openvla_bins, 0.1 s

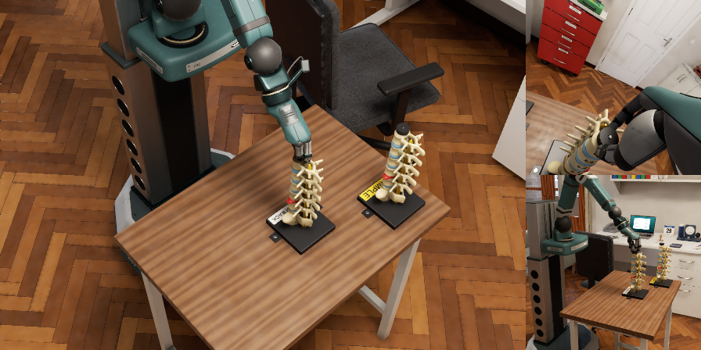R 85 -49 1518, 14 58 81, 36 73 -58, 12, tips 15 28 124, 16 66 125, 6 45 63. Base. Camera 2183, 0 -63 -78

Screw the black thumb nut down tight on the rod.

128 128 128 128 128 128 0 126 116 134 126 139 134 128 128 128 128 128 128
